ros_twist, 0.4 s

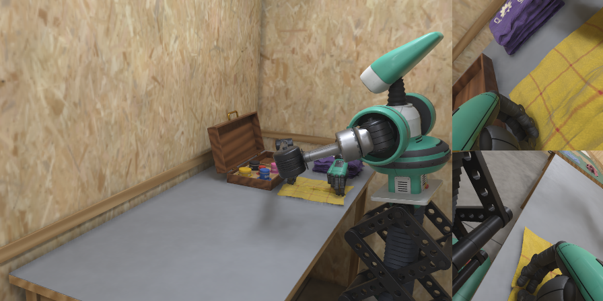R 253 -79 14, -10 -1 -100, -9 100 0, 1, tips 15 42 122, 23 59 125, 6 58 124, -10 40 62, -21 40 56. L 483 -60 14, 10 1 -100, -10 100 0, 0, tips 16 -47 120, 23 -55 124, 5 -53 122, -9 -40 59, -21 -40 53. Base. Camera -377 1721 690, 54 -80 -26, -82 -57 2

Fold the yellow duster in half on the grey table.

right_twist: {linear: {x: 0.001, y: 0.000, z: 0.000}, angular: {x: 0.00, y: 0.00, z: 0.00}}
right_gripper: {position: 0.004}
right_thumb: {thumb_x: 0.000, thumb_y: -0.009, thumb_z: 0.003}
right_index: {index_x: 0.000, index_y: 0.003, index_z: 0.000}
right_middle: {middle_x: 0.000, middle_y: 0.003, middle_z: 0.003}
right_ring: {ring_x: 0.000, ring_y: 0.002, ring_z: -0.008}
right_little: {little_x: -0.001, little_y: 0.003, little_z: -0.005}
left_twist: {linear: {x: 0.001, y: 0.000, z: 0.009}, angular: {x: 0.00, y: 0.00, z: 0.00}}
left_gripper: {position: 0.016}
left_thumb: {thumb_x: -0.005, thumb_y: 0.056, thumb_z: 0.021}
left_index: {index_x: 0.003, index_y: -0.042, index_z: 0.012}
left_middle: {middle_x: 0.003, middle_y: -0.028, middle_z: 0.011}
left_ring: {ring_x: 0.000, ring_y: 0.000, ring_z: 0.017}
left_little: {little_x: -0.001, little_y: 0.003, little_z: 0.017}
cmd_vel: {linear: {x: 0.000, y: 0.000}, angular: {z: 0.000}}
